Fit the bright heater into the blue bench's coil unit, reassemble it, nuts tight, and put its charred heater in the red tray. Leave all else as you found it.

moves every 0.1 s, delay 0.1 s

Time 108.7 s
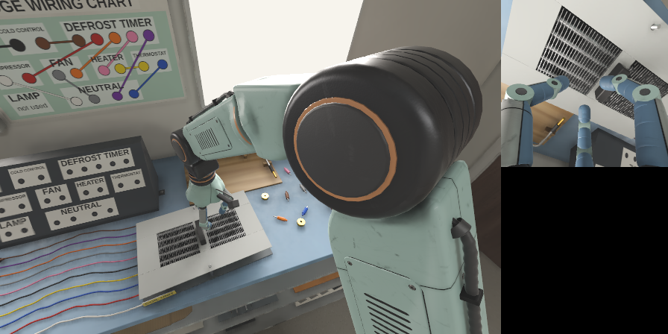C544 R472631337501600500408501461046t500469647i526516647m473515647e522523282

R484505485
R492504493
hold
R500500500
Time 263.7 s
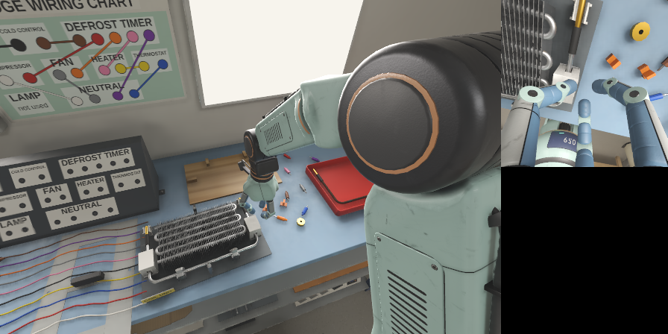C544 R513639353499600499599501489024t500480647i517510647m483510646e536522288

R514513524500546499500
R506520510500536499500
R501515502501521500500
R500505500
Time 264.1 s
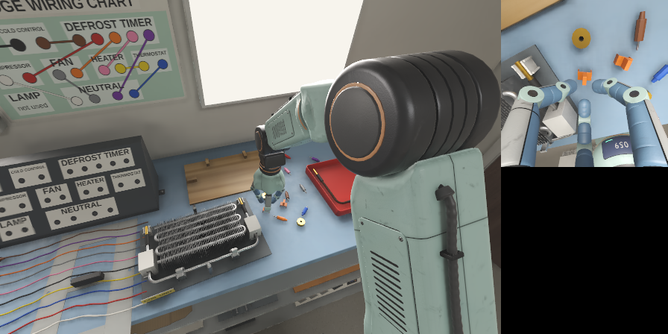C544 R517645359500600500580500440024t500480647i517510647m483510646e536527295

hold
hold
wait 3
R499500499
hold
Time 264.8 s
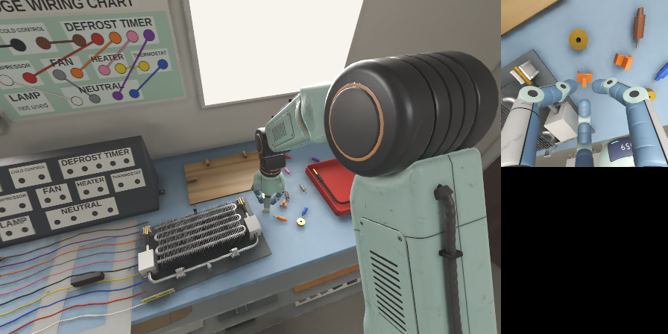C544 R517645359500600500580500440024t500480647i517510647m483510646e536527294

hold
hold
R501506502500501500500t500505500i496497500m504498500
R501511503
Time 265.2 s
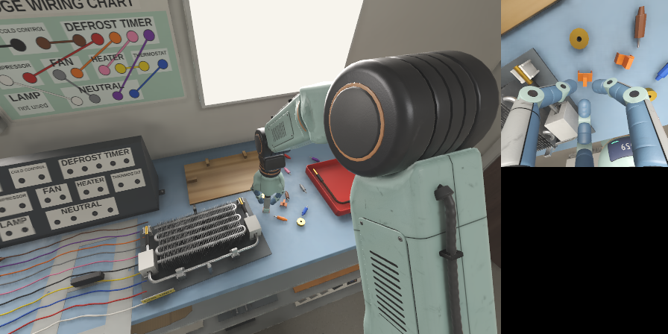C544 R517646359500600500579500439022t500481647i517510647m483510647e535527295

R501512502t500506500i495497500m504498500
R500510501t500506500i495497500m504497500
R500507500t500505500i495497500m504497500
R500504500t500506500i495497500m504497500
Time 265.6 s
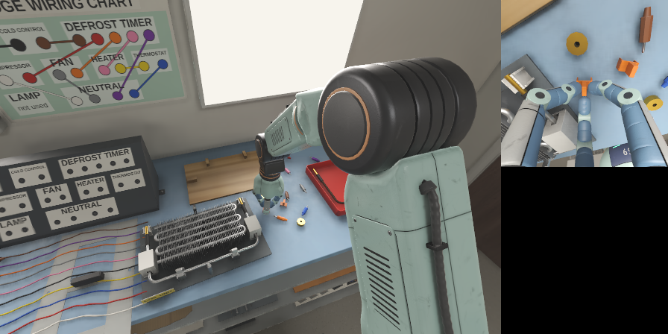C544 R517650360500600500579500439008t500489647i511506647m489506647e535529298

Rt500502500i499500500m505498500
Rt500502499i497498499m502499499
Rt500506496i492495495m507496496
Rt500510494i486492491m511494492
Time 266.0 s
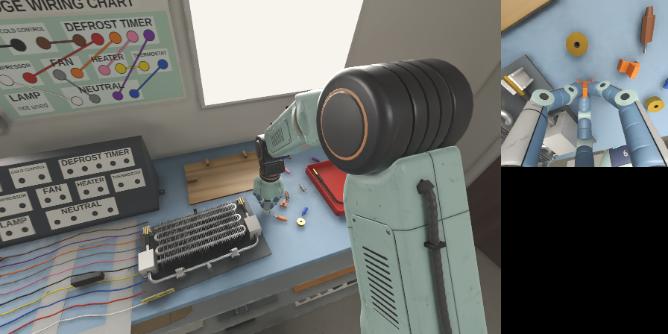C544 R517650360500600500579500439006t500490647i510506647m491505647e535529298

Rt500512493i484490489m513492491
Ri485490490
Rm512493493
R500497500
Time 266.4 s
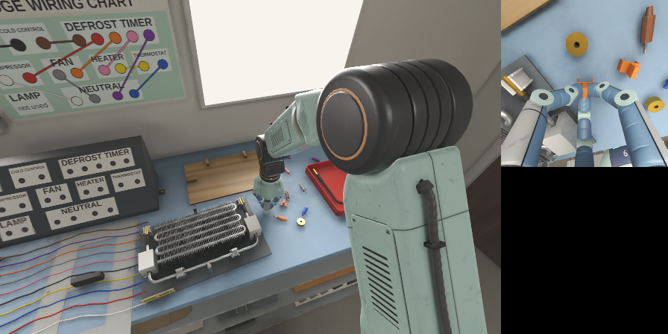C544 R517651360500600500579500439003t500491646i509506646m492505645e535529298

R500492500i486490491
R500482500500497500500
R498474500500493500500
R489469502500486500500
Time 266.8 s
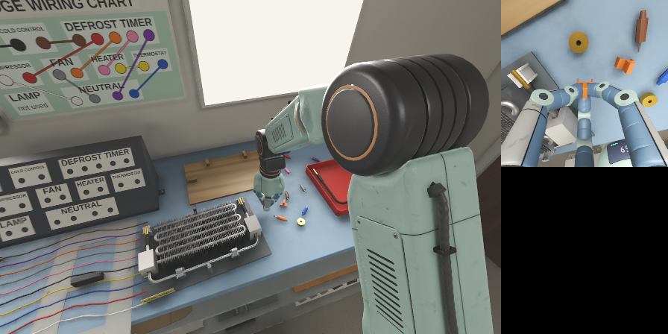C544 R517643360500600500582501443003t500491646i509505646m492505645e536526294

R477470506500481500500
R465482509500480499500
R458495511500481500500
R461506510500483500500
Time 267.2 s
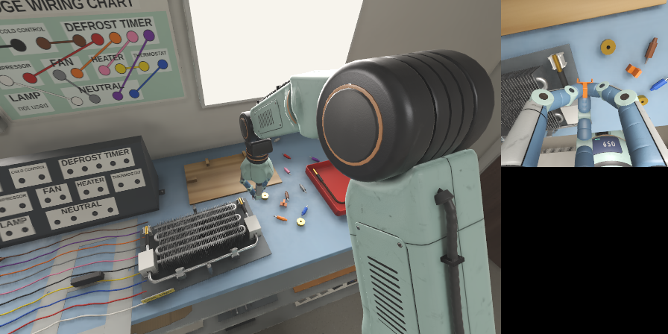C544 R504635364500600500595500468003t500491646i509505646m492505645e531527294

R470511508500485500500
R484515504500490500500
R495515501500495501500
R500510500500498501500
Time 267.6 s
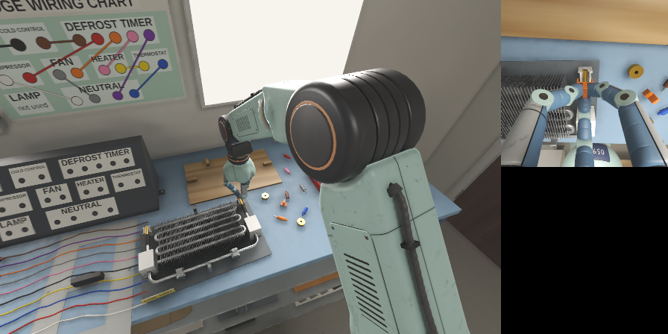C544 R495641366500600500599500484003t500491646i509505646m492505645e527532299

hold
hold
Ri486489490
R500500500501500500500
R501501499506500502500
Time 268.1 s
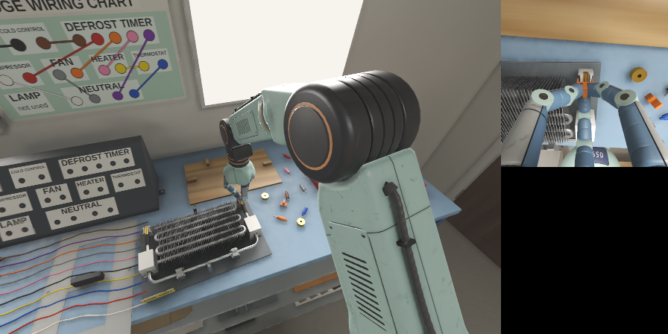C544 R496642366500600500599500484003t500491646i509505646m492505645e527532299

R502503497512500505500
R503503496515500506500
R502503496514500506500
R501504497509500504500
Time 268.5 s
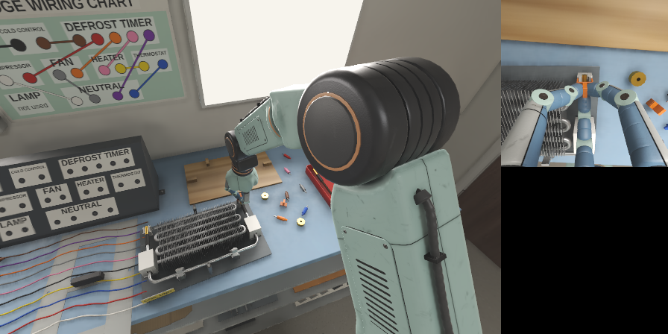C544 R496643365492598520598511485003t500491646i509505646m492505645e530526292

R500504499503500501500
R501502498
R501501497499500499500
R501500499494500497500
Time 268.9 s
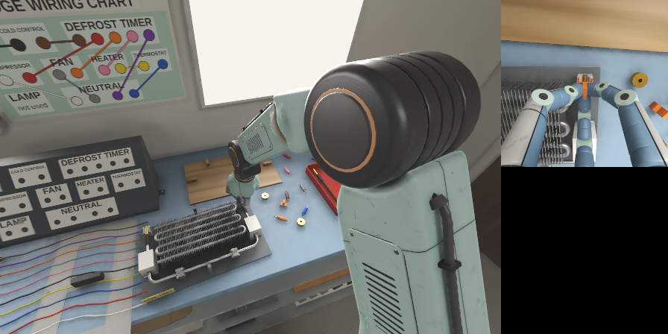C544 R497644364492597522598512485003t500491646i509505646m492505645e530526291

R499501503488500495500
R498502506485500495500
R497502506486500495500i486489490m511494493
R499501503491500496500
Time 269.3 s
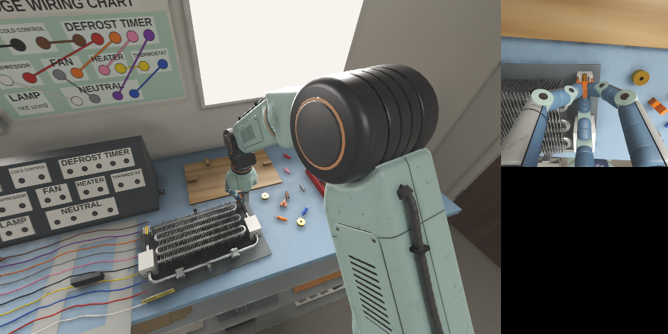C544 R496645365499600503599502484003t500491646i509505646m492504645e527532299

hold
R500499500
hold
hold
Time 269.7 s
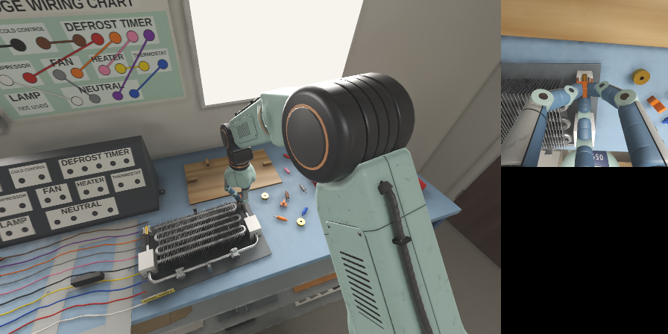C544 R496645366500600500599500484003t500491646i509505646m492504645e526533300

R500502500
R499505501
R499510501
R500513500
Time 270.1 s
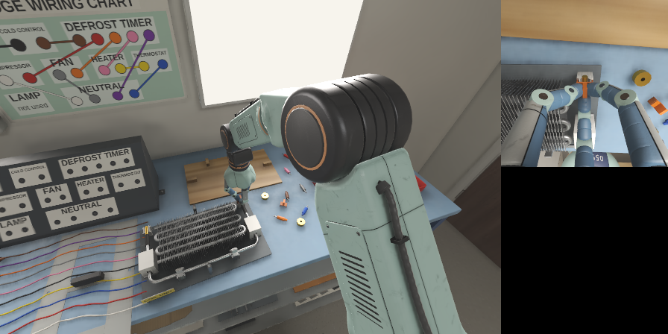C544 R496646366500600500599500484003t500491646i508505646m492505645e526534301

R500516500
R500518500i486491492m512493493
R500518500
R500516500
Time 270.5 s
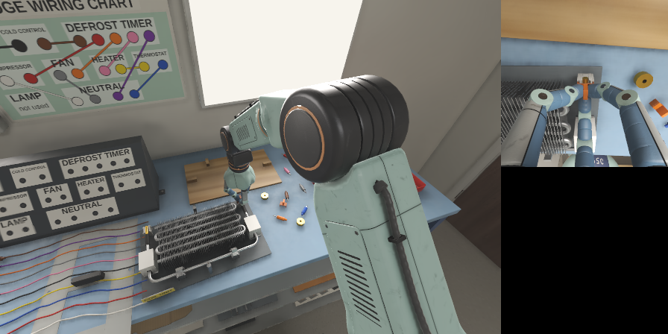C544 R495647367500600501599501484003t500492645i508506645m492505645e525534302

R501509500
R501501500
R500497500
R500496501
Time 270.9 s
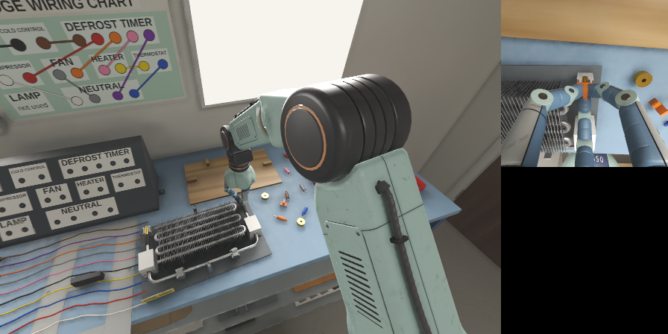C544 R496646366500600500599500484003t500491646i508506646m492505645e526534300

hold
R500497500
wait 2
R500498500t500509496i489493493m509495494
Rt500503499i496497498m503498498
Rt500499500i501500500m499500500
R501496500t500497500i503501500m497502500
